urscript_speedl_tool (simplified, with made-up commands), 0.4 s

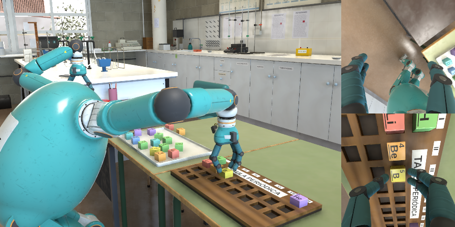R 179 439 1049, 1 100 0, 88 -1 48, 39, tips 0 -29 145, 12 28 146, -12 28 146. L -480 273 1693, -1 100 0, 97 1 -25, 126, tips 0 75 145, 12 -74 147, -12 -74 147. Base. Camera 1251, -1 23 97, 100 2 0

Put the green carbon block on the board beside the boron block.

right: speedl(in_tool([0.072, -0.019, -0.070, 0.00, 0.00, -0.24]), a=5)
right: rq_move(164)
right: set_thumb([0.000, -0.007, 0.001])
right: set_index([0.000, 0.008, 0.000])
right: set_middle([0.000, 0.008, 0.000])
left: speedl(in_tool([0.000, 0.000, 0.000, 0.00, 0.00, 0.00]), a=5)
left: rq_move(0)
left: set_thumb([0.000, 0.000, 0.000])
left: set_index([0.000, 0.000, 0.000])
left: set_middle([0.000, 0.000, 0.000])
set_base([0.000, 0.000, 0.000])
